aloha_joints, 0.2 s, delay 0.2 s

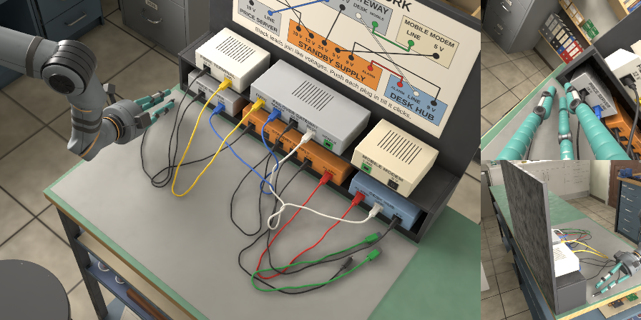R joints -14 76 95 95 90 88 -125, 620 -183 40, 94 8 -34, 34 3 94, 25. Torso joints 910. Base. Camera -145 -1014 1257, 49 36 -80, 63 -77 4
[-0.245, 1.325, 1.656, 1.656, 1.576, 1.536, -2.182, 0.20, 0.910, 0.000, 0.000, 0.000]

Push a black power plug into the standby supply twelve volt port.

[-0.231, 1.281, 1.714, 1.576, 1.605, 1.529, -2.158, 0.20, 0.910, 0.000, 0.000, 0.000]
